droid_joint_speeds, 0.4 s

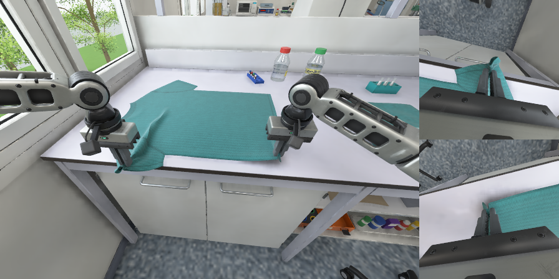R joints 67 35 -63 93 67 -100 51, 499 -168 35, 11 1 -99, 0 100 1, 6. L joints 113 60 -120 113 96 -76 50, 404 272 50, 0 0 -100, 0 100 0, 6. Torso joints 417. Base. Head 6 41. Camera 124 8 398, 75 7 -66, 10 -100 0

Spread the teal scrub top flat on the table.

[-0.04, 0.15, 0.00, 0.26, 0.18, -0.10, 0.15, 0.93, 0.02, 0.03, 0.02, 0.15, 0.14, -0.15, 0.10, 0.93, 0.001, 0.000, 0.000, 0.000, 0.00, 0.00]
